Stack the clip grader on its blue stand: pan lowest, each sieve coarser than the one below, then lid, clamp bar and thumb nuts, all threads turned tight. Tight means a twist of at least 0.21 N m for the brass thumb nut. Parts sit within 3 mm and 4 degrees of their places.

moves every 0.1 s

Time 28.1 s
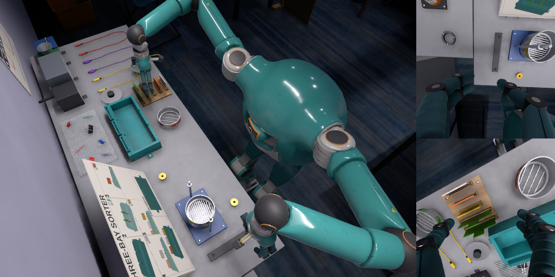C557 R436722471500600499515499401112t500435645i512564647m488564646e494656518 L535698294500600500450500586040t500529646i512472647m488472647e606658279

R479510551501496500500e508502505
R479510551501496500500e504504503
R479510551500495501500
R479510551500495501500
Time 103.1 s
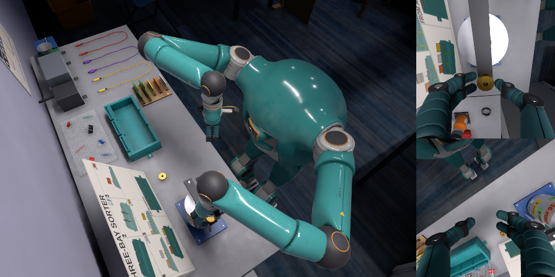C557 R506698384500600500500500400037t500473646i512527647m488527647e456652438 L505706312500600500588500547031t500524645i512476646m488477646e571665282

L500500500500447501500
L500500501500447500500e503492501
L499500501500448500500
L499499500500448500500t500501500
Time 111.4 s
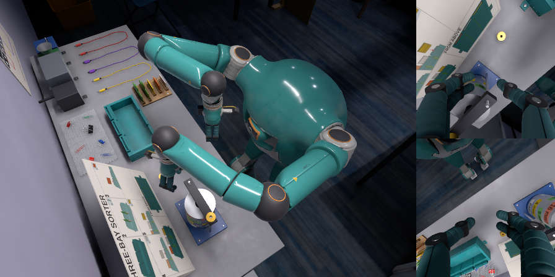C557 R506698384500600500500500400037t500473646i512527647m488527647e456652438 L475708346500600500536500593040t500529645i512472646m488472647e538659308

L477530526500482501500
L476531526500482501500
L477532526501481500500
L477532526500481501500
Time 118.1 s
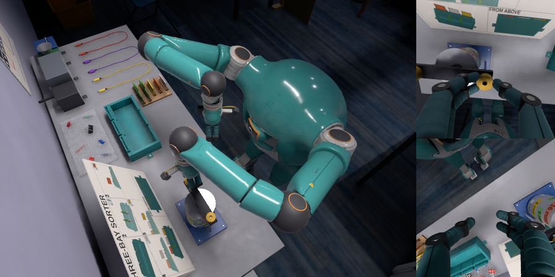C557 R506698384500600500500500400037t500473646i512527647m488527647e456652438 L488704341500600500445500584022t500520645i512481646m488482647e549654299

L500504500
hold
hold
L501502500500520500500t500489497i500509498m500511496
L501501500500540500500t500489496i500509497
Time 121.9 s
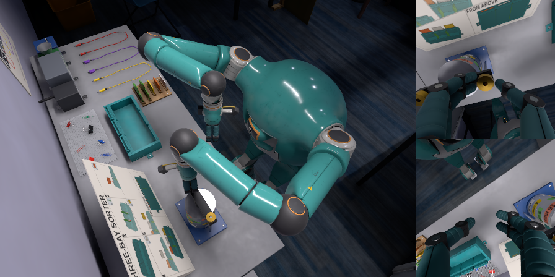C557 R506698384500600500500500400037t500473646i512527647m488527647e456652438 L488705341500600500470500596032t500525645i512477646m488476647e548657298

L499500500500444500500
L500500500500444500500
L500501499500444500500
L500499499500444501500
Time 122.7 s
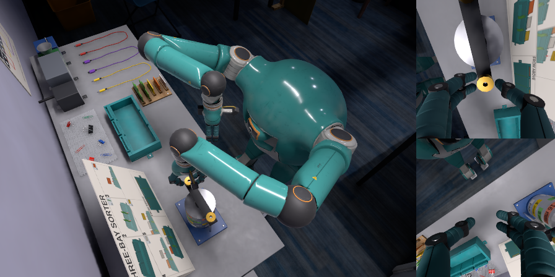C557 R506698384500600500500500400037t500473646i512527647m488527647e456652438 L488705341500600500408500461032t500525645i512477646m488476647e551648300

L501500499501444501500
L501500500501444501500t500499500m500501500e504488504
L500500500500444500500t500495499i500503500m500504499
L500499500500456500500t500498500i500501500m500501500
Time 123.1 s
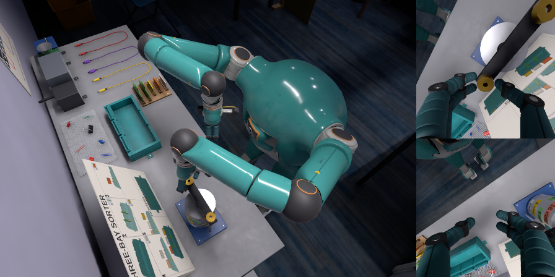C557 R506698384500600500500500400037t500473646i512527647m488527647e456652438 L488705341500600500466500406030t500524645i512477646m488477646e552643302

L500500500500478500500t500494498i500504499m500505499
Lt500499500i500501500m500501500
Lt500495499i500504499m500504499
L500500500500500500500t500492498i500505499m500505499
Lt500495498i500503499m500503499
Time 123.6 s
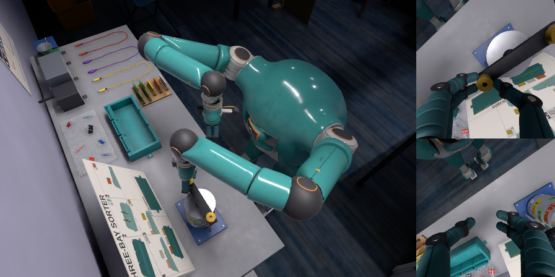C557 R506698384500600500500500400037t500473646i512527647m488527647e456652438 L488705341500600500485500401023t500520645i512481645m488480646e552643302

L500500500500512500500t500495498m500503499
L500500501500535500500t500494498i500503499m500505499
L500500501500550500500
L500500501500555500500t500492498i500505499m500505499
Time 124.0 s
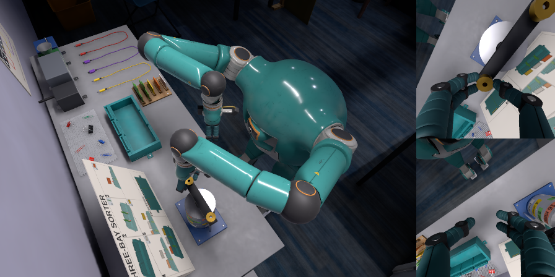C557 R506698384500600500500500400037t500473646i512527647m488527647e456652438 L488705341500600500445500416022t500520644i512481645m488481646e552645301

L500500501500556499500t500491497m500506498e497509497
L500500501499556499500t500489497i500506499m500507498
L500500501499556500500t500489496
L501500501500556500500t500488496i500507498m500508498
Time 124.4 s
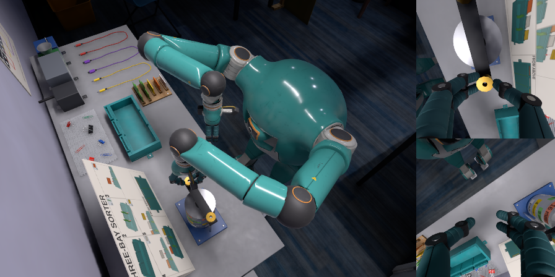C557 R506698384500600500500500400037t500473646i512527647m488527647e456652438 L487705341500600500401500483021t500520645i512482646m488481646e550650300

L501500501500557500500
L501500501500556499500e497507499
L501500501499556499500
L501500500500556500500
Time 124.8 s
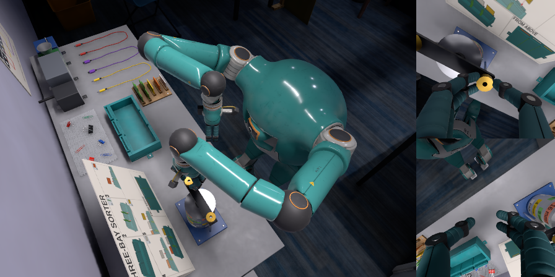C557 R506698384500600500500500400037t500473646i512527647m488527647e456652438 L487705341500600500421500561021t500520645i512482646m488482646e549653299

L502500500500556500500
L502500500500556500500
L501500500499556500500e499505499
L501500500499556500500
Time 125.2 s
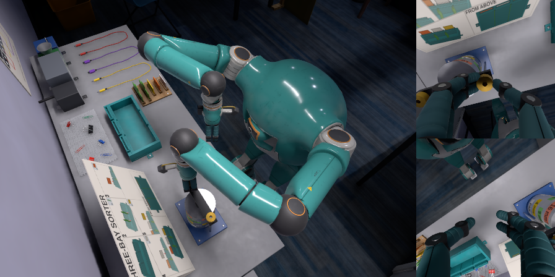C557 R506698384500600500500500400037t500473646i512527647m488527647e456652438 L488705341500600500492500600021t500520645i512482646m488482646e548657298

L501500500499556499500
L501500499500556499500t500490496i500506498
L501500499500556499500t500489496i500508498m500509497
L501500499500556500500
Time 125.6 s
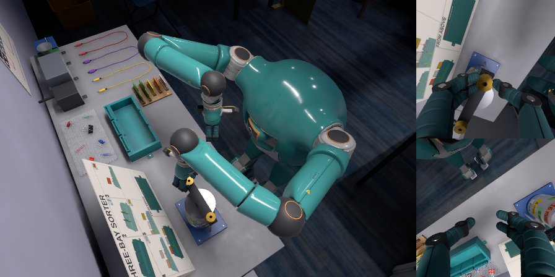C557 R506698384500600500500500400037t500473646i512527647m488527647e456652438 L488705341500600500568500573021t500520645i512482646m488481646e547661297

L500500499500556500500e499504499
L500500499499556500500
L500500499499556500500
L500500499500556499500
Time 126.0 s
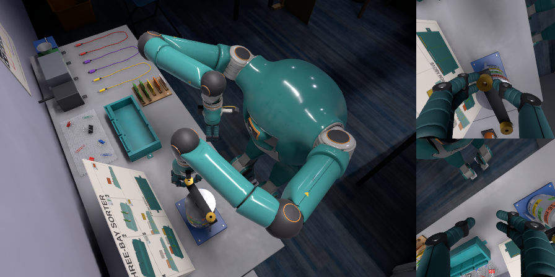C557 R506698384500600500500500400037t500473646i512527647m488527647e456652438 L488705341500600500600500499021t500519645i512482646m488481646e547663297

L500500499500545499500t500494498i500504499m500504499
L500500500500524500500t500501500i500501500m500501500
L500500500500509500500t500502500i500499500m500499500
Lt500503500i500497500m500497500
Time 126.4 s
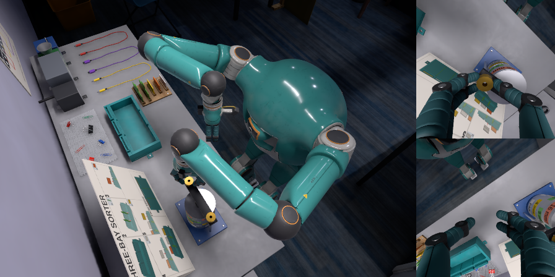C557 R506698384500600500500500400037t500473646i512527647m488527647e456652438 L488705341500600500591500458024t500521645i512481646m488481647e546665297

Li500497500m500497500
hold
Li500498500m500498500
L500500500500488500500t500501500i500498500
L499500500500468500500
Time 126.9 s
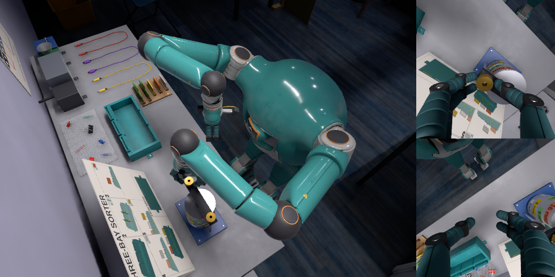C557 R506698384500600500500500400037t500473646i512527647m488527647e456652438 L488705341500600500593500463029t500523645i512478646m488477647e546665297

L499499500500454501500t500501500m500499500
L500500501500449501500i500499500e502491500
L501500501500448500500
L500500500500448500500
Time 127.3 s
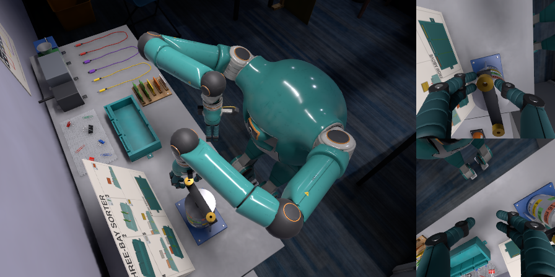C557 R506698384500600500500500400037t500473646i512527647m488527647e456652438 L488705341500600500594500534031t500524645i512476647m488476647e547662297

L500500500500448500500t500501501
L500500500501448501500
L499500500501448501500e503490501
L500500500500448500500
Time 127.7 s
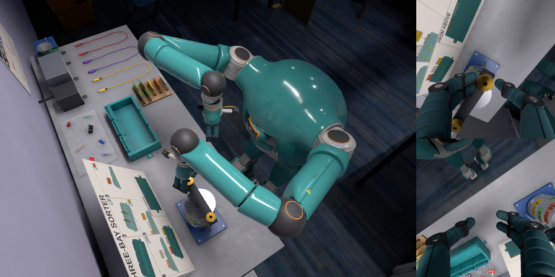C557 R506698384500600500500500400037t500473646i512527647m488527647e456652438 L488705341500600500544500590032t500525646i512476647m488476647e548659297

L500500500500448500500
L500500500500448501500
L500500500500448500500
L500500500501448500500
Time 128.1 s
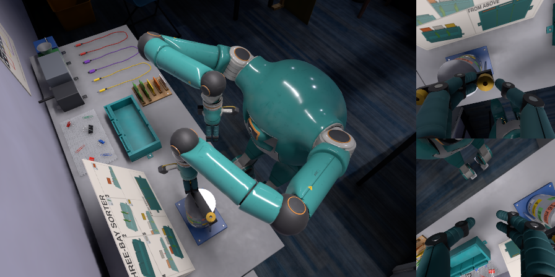C557 R506698384500600500500500400037t500473646i512527647m488527647e456652438 L488705341500600500469500595032t500525646i512476647m488476647e548656298

L499500500500448501500
L500500499500448500500e502491502
L500500500500448500500
L500500500500448501500
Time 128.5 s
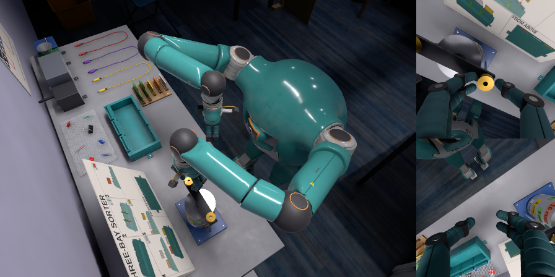C557 R506698384500600500500500400037t500473646i512527647m488527647e456652438 L488705341500600500412500547032t500525646i512476647m488476647e549653299

L500501500500448500500e504490502
L500499499501448500500
L500499499500448500500
L500500500500448501500
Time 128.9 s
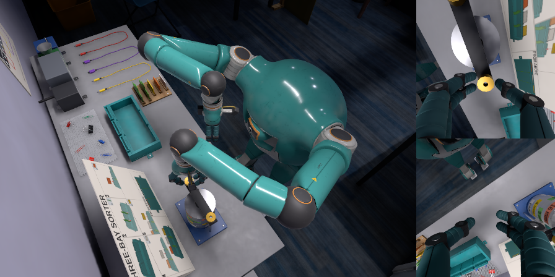C557 R506698384500600500500500400037t500473646i512527647m488527647e456652438 L488705341500600500404500472032t500525646i512476647m488476647e550649300

L500500500500448501500
L500500500500448500500
L500500500501448500500t500497499i500501500m500502500e503488505
L500500500501448500500t500493498i500505499m500505499
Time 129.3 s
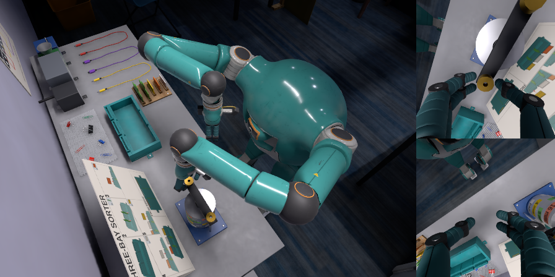C557 R506698384500600500500500400037t500473646i512527647m488527647e456652438 L488705341500600500450500413032t500525646i512476647m488477647e552645301

L501499500500459500500t500497499i500502499m500502499
L500500500500480500500t500494499i500505499m500505499
L501501500500495500500t500501501i500500501m500499501
Li500499501m500499501
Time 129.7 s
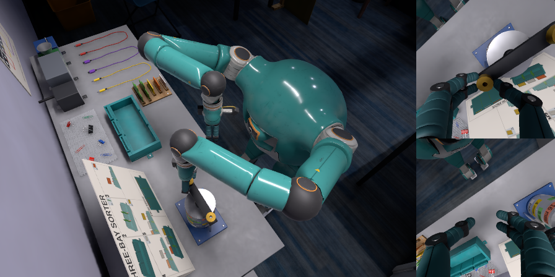C557 R506698384500600500500500400037t500473646i512527647m488527647e456652438 L488705341500600500486500401025t500521645i512480646m488480646e552643302

L500500500t500498500i500500501m500501500
Lt500492497i500505498m500505498
Lt500487495i500509497m500510497
Lt500487495i500509497m500510497
L500499501500512500500t500488496
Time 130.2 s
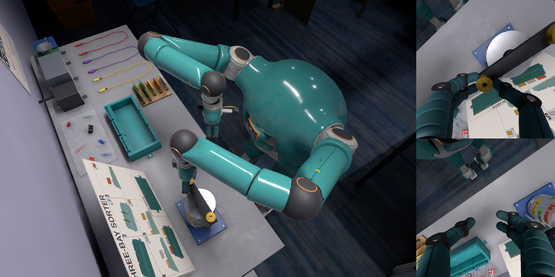C557 R506698384500600500500500400037t500473646i512527647m488527647e456652438 L488705341500600500485500401022t500520645i512481646m488481646e552643302

L500499501500534500500
L500499501500550500500
L500499501500556500500
L500500501500557500500
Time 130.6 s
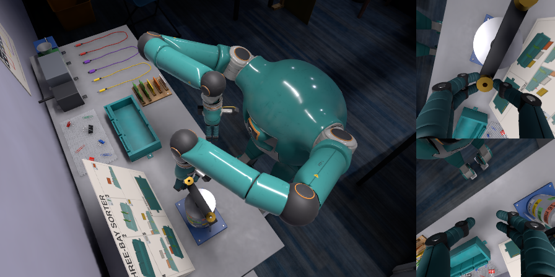C557 R506698384500600500500500400037t500473646i512527647m488527647e456652438 L488705341500600500429500429022t500520645i512482646m488481646e551647300

L500500501499556500500e496507499
L500499501499556500500
L501499502500556500500
L501500501500556499500
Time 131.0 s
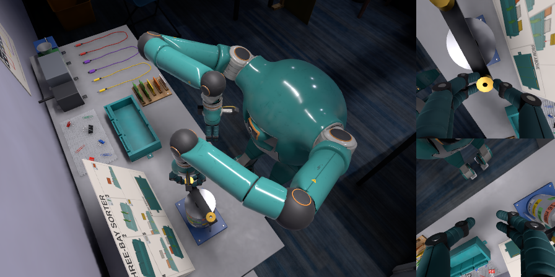C557 R506698384500600500500500400037t500473646i512527647m488527647e456652438 L487705341500600500400500504022t500520645i512482646m488481646e550651299

L501500501499556499500
L501499501499556500500
L501500501500556500500e499506498
L502500501500556499500
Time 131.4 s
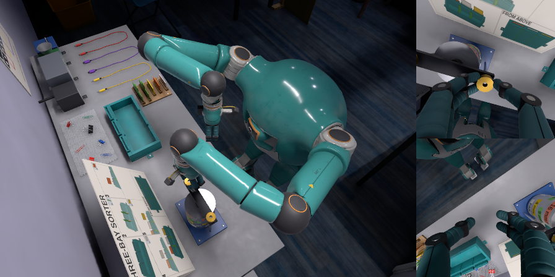C557 R506698384500600500500500400037t500473646i512527647m488527647e456652438 L487705341500600500435500576022t500520645i512482646m488481646e549655298

L502499501500556499500
L502500500500556499500
L502500500499556500500
L502499500499557500500
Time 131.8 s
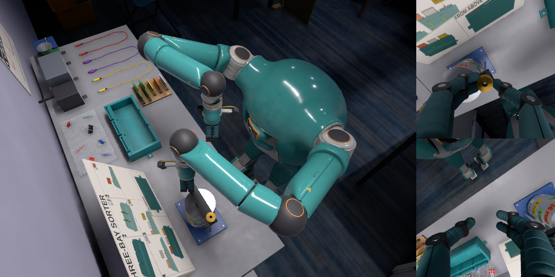C557 R506698384500600500500500400037t500473646i512527647m488527647e456652438 L488705341500600500512500599022t500520645i512482646m488481646e548659298

L502499500499557500500e499505499
L501500499500556499500
L501499499500556499500
L501499499499556500500
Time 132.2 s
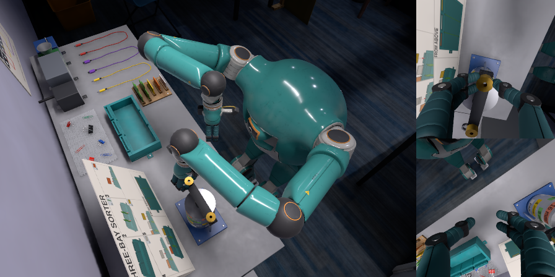C557 R506698384500600500500500400037t500473646i512527647m488527647e456652438 L488705341500600500582500557022t500520645i512482646m488481646e547662297

L501500499499556500500
L500499499500556499500
L500499499500555499500e499503500
L500499499500544500500t500494498i500503499m500505499
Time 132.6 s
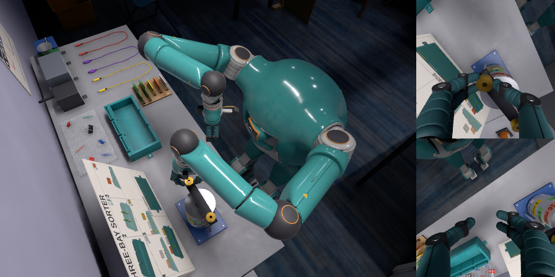C557 R506698384500600500500500400037t500473646i512527647m488527647e456652438 L488705341500600500598500479022t500520645i512482646m488481646e546665297

L500499499500525500500t500499500i500500501m500500501
L500499500500510500500t500501500i500499500m500499500
L499500500t500503500i500498500m500498500
Li500498499m500497499
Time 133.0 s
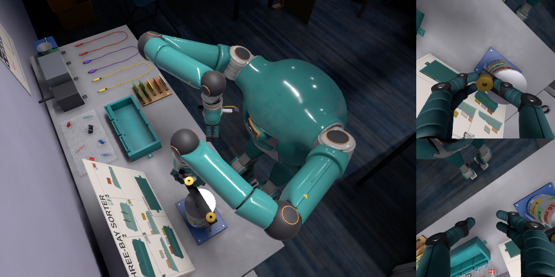C557 R506698384500600500500500400037t500473646i512527647m488527647e456652438 L488705341500600500590500457026t500522645i512480646m488479647e546665297

L500500500
hold
Lt500501500i500499500
L500500500500496500500i500498500
L500500500500478500500t500501500i500498501
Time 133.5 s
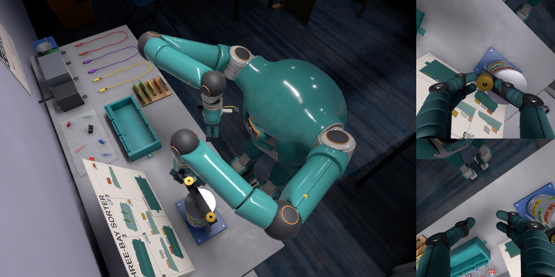C557 R506698384500600500500500400037t500473646i512527647m488527647e456652438 L488705341500600500591500459030t500524645i512478646m488476646e546665297

L500500500500459500500t500501500
L500500500500450500500
L500500500500449500500
L500500500500449501500e503492499
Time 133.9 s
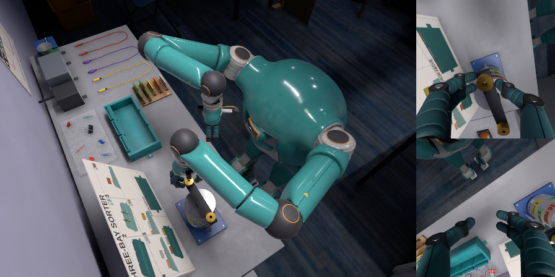C557 R506698384500600500500500400037t500473646i512527647m488527647e456652438 L488705341500600500597500525032t500525645i512476647m488476646e547663297

L500500501500448501500
L500500501500448500500
L500501500501448500500
L499500500500448501500e504491500
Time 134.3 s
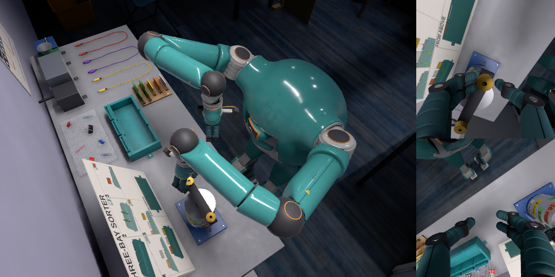C557 R506698384500600500500500400037t500473646i512527647m488527647e456652438 L488705341500600500553500585032t500525645i512476647m488476646e547661297

L500500500500448501500
L500500501500448500500
L500500500501448500500
L499499500500448500500
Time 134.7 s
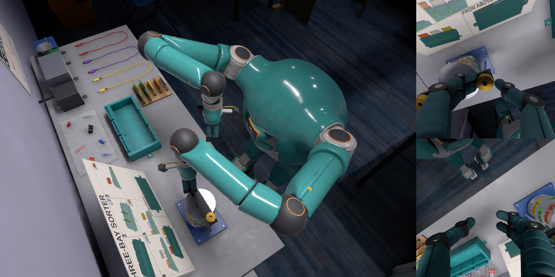C557 R506698384500600500500500400037t500473646i512527647m488527647e456652438 L488705341500600500478500598032t500525645i512476647m488476646e548657298

L500500499500448500500e503490502
L500501500500448501500
L500500500500448501500
L500499500500448500500
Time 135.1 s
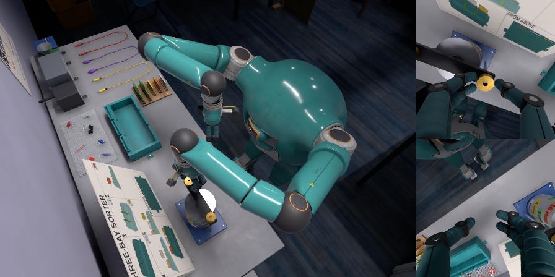C557 R506698384500600500500500400037t500473646i512527647m488527647e456652438 L488705341500600500417500555032t500525645i512476647m488476646e549654299

L500500499501448500500
L500500499501448501500e503490502
L500500500500448501500
L500500500500448500500
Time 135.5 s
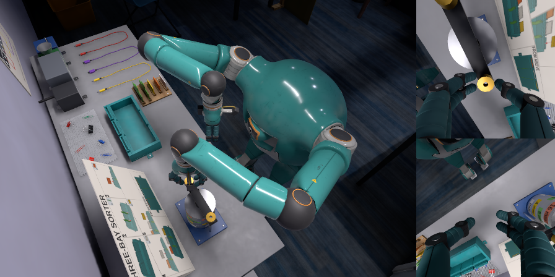C557 R506698384500600500500500400037t500473646i512527647m488527647e456652438 L488705341499600500402499481032t500525645i512476647m488476646e551650299

L500500500500448500500
L500500499500448500500
L501500499501448500500t500498500i500502500m500502500e505488503
L501500500501448500500t500497499i500503499
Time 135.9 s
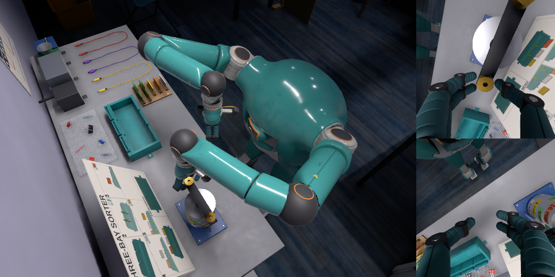C557 R506698384500600500500500400037t500473646i512527647m488527647e456652438 L488705341500600500442500418031t500524645i512476647m488477646e551646301

L500499500500452500500t500498500i500502500
L500500500500469500500t500496499i500503499m500502499
Lt500492498i500506499m500505499
Lt500501500i500500501m500500501
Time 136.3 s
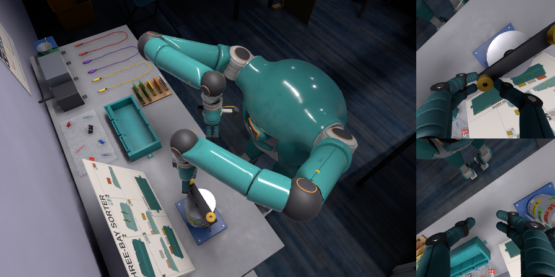C557 R506698384500600500500500400037t500473646i512527647m488527647e456652438 L488705341500600500486500401024t500521645i512480646m488480646e552643302

Lt500502501i500502501m500502501
Lt500498500i500501500m500501500
Lt500492498i500505498m500504498
Lt500488496i500508497m500507497
L500500500500504500500t500491497i500505498m500506498
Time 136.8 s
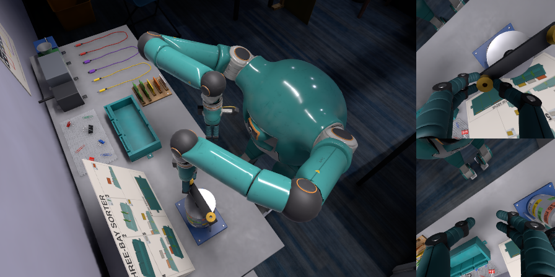C557 R506698384500600500500500400037t500473646i512527647m488527647e456652438 L488705341500600500485500401022t500520645i512482646m488481646e552643302

L500500501500523500500i500505499
L500500501500543500500
L500500501500554500500t500490497i500506498m500506499
L500500501500556500500t500489496i500507497m500507498
